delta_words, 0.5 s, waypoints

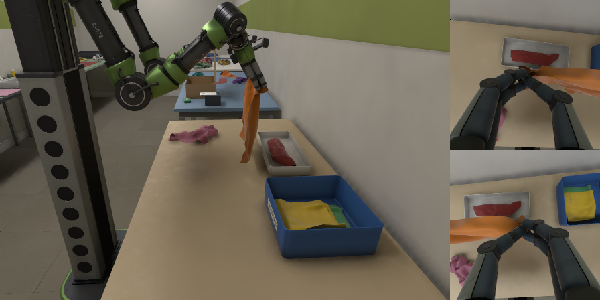R 117 187 961, 47 88 3, 5 0 -100, 0, tips 0 -6 145, 12 4 146, -12 3 146. L 105 188 1192, 47 88 2, 5 0 -100, 0, tips 0 6 144, 12 -5 146, -12 -3 146. Base. Camera 524, 0 40 91, 100 0 0

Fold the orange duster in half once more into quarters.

R left 10 down 32 near 1 tipleft 2t500526484i500479489m500482490 L left 10 down 32 near 1 tipleft 2t500475485i500522489m500519489 B500500500
